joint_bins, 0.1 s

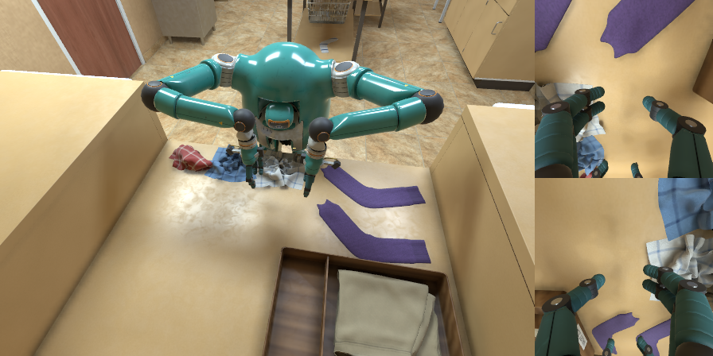R joints 108 51 -79 116 93 -77 -91, 409 -34 119, 11 11 -99, -99 -1 -11, 52, tips 0 -35 146, 12 35 147, -12 34 147. L joints 102 71 -79 123 -85 77 74, 412 153 119, 10 -9 -99, 99 -2 10, 53, tips 0 35 146, 12 -34 147, -12 -35 147. Torso joints 460. Base. Camera 1015 179 878, -62 -17 -77, -21 98 -5

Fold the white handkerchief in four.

126 132 128 136 132 129 131 104 128 128 128 128 128 128 128 128 128 128 126 128 136 131 128 138 99 128 128 128 128 128 128 128 128 128 128 128 128 128
